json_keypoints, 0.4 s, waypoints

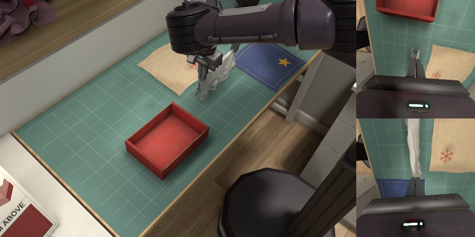R 463 -116 134, 0 10 -100, 100 6 0, 2. L 457 84 133, 0 -1 -100, 100 7 0, 2. Base. Camera -25 783 979, 39 -47 -79, -74 -67 3
{"right": {"points": [463.7, -127.8, 253.4, 452.4, -116.8, 133.9, 474.5, -115.4, 134.0]}, "left": {"points": [457.4, 84.1, 252.6, 468.3, 84.3, 132.6, 446.2, 82.8, 132.6]}, "base": [0.0, 0.0, 0.000]}

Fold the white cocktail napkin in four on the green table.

{"right": {"points": [463.3, -127.5, 252.7, 451.6, -116.6, 133.3, 474.4, -115.1, 133.3]}, "left": {"points": [457.4, 84.0, 252.3, 467.1, 84.1, 132.2, 447.2, 82.7, 132.3]}, "base": [0.0, -0.1, 0.000]}
